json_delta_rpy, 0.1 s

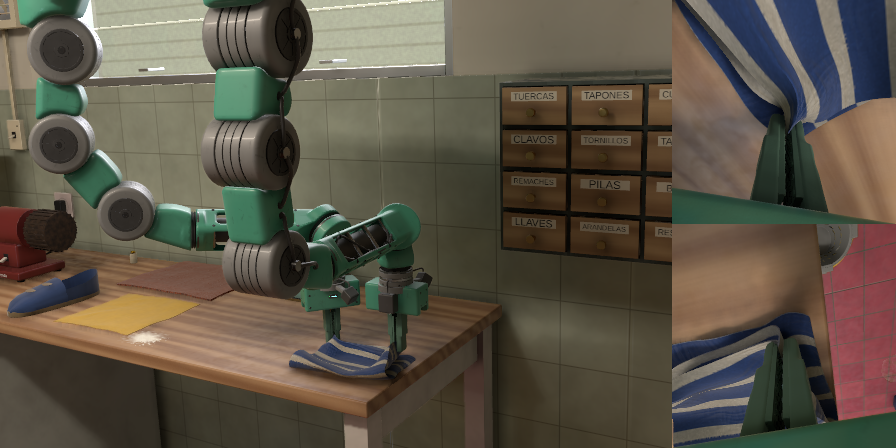R 361 -201 17, 0 0 -100, 13 -99 0, 3. L 343 -54 5, 0 -1 -100, -81 59 -1, 3. Base. Camera -844 -1056 579, 76 62 -20, 63 -78 -5

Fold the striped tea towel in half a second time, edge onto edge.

{"right": {"position": {"x": 0.0, "y": 0.0, "z": 1.0}, "grip": 0.19}, "left": {"grip": 0.05}}
